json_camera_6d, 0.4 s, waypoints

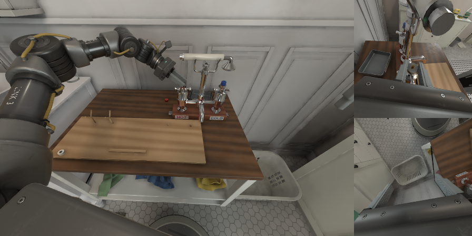R 462 -24 292, 0 71 70, -96 -19 19, 110. L 26 -160 553, 80 57 17, -32 66 -68, 26. Base. Head 16 44. Camera 458, 0 -72 -70
{"right": {"position": [0.462, -0.024, 0.292], "rotation": [-0.275, 0.672, -0.687, -0.961, -0.194, 0.195], "gripper": 0.110}, "left": {"position": [0.026, -0.160, 0.553], "rotation": [0.501, -0.490, -0.713, -0.323, 0.658, -0.680], "gripper": 0.026}, "base": [0.000, 0.000, 0.000], "head": [0.279, 0.771]}

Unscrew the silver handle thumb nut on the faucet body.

{"right": {"position": [0.464, -0.024, 0.293], "rotation": [-0.275, 0.671, -0.688, -0.961, -0.195, 0.195], "gripper": 0.110}, "left": {"position": [0.025, -0.159, 0.554], "rotation": [0.472, -0.788, -0.397, 0.480, 0.607, -0.634], "gripper": 0.010}, "base": [0.000, 0.000, -0.001], "head": [0.278, 0.771]}
